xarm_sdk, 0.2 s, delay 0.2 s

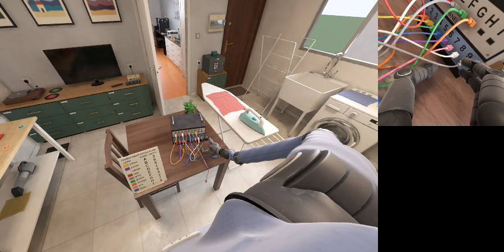R 686 -547 802, 89 19 -41, 38 -80 46, 52, tips 0 -18 177, 15 56 177, -15 56 179. Base. Camera 124 -55 1738, 61 -39 -69, -54 -84 0
arm.set_servo_cartesian([685.9, -546.7, 802.2, 131.6, -51.7, 67.1])
arm.set_gripper_position(291)
arm.move_thumb(0.0, -18.3, 176.6)
arm.move_index(15.2, 56.4, 177.3)
arm.move_middle(-15.2, 56.1, 178.6)
base.move(0.0, 0.0, 0.0)

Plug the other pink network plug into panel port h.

arm.set_servo_cartesian([662.0, -564.7, 804.2, 131.6, -51.7, 67.3])
arm.set_gripper_position(233)
arm.move_thumb(0.0, -17.7, 175.9)
arm.move_index(15.2, 45.8, 178.3)
arm.move_middle(-15.2, 45.9, 178.2)
base.move(-0.1, 0.1, 0.0)
